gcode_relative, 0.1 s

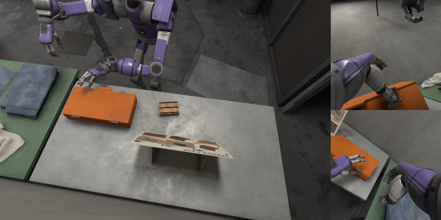R 501 -289 253, 0 0 -100, 98 18 0, 46, tips 15 16 125, 24 78 126, 6 78 125, -10 41 66. L 588 -129 118, 87 -29 -40, -43 -8 -90, 86, tips 14 3 125, 24 -98 126, 7 -98 126, -10 -40 66. Base. Camera 1006 503 955, -44 -14 -89, -32 95 1

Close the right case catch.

T1 G91 G1 X0.0 Y0.0 Z0.0 A0.0 B0.0 C0.0 S75.7
T1 M100 (thumb) -0.1 -5.6 0.0
T1 M100 (index) 0.0 5.8 0.0
T1 M100 (middle) 0.0 5.8 0.1
T2 G91 G1 X-8.1 Y0.2 Z1.4 A0.0 B0.0 C0.0 S96.0
T2 M100 (thumb) 0.2 1.2 0.1
